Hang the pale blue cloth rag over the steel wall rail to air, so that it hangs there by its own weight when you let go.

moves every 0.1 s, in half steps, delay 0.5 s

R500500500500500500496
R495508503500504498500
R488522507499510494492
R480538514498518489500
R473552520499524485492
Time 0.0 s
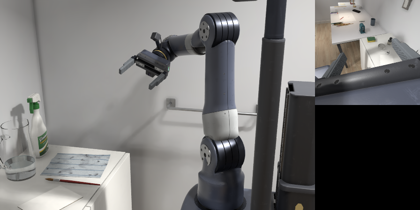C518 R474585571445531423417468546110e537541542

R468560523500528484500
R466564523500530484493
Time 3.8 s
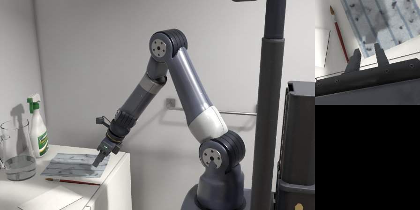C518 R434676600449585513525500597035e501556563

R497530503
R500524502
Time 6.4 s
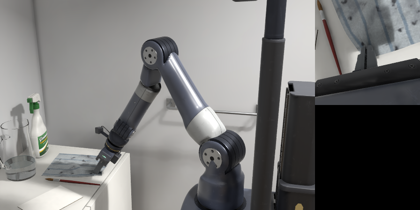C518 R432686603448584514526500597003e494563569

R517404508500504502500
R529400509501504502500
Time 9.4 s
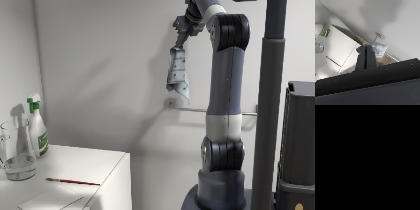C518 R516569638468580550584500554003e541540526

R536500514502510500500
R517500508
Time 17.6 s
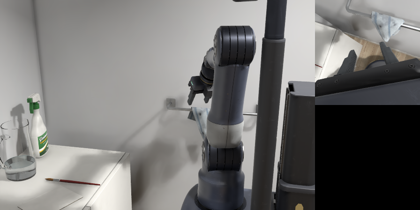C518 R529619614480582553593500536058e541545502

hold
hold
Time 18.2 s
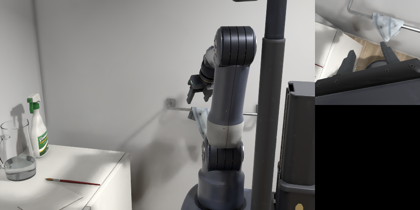C518 R529619614480582553593500536061e541545502

hold
hold
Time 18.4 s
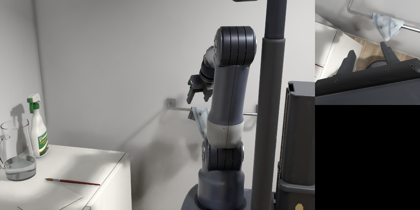C518 R529619614480582553593500536061e541545502

hold
hold
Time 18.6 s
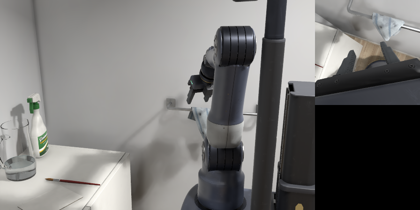C518 R530619614480582553593500536061e541545502

hold
hold
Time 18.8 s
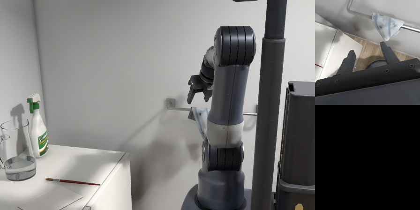C518 R530619614480582553593500536061e541545502

hold
hold
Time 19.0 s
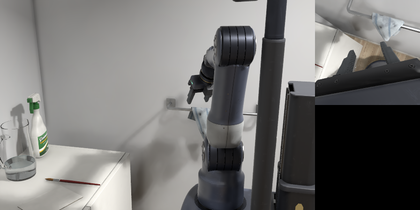C518 R530619614480582553593500536061e541545502

hold
hold
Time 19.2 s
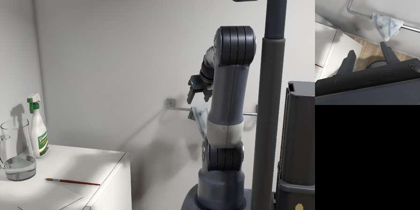C518 R530619614480582553593500536061e541545502

hold
hold
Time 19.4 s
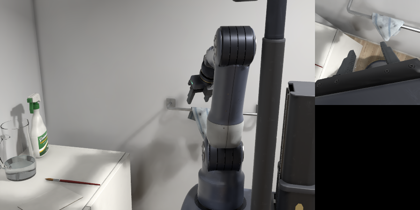C518 R530619614480582553593500536061e541545502

done
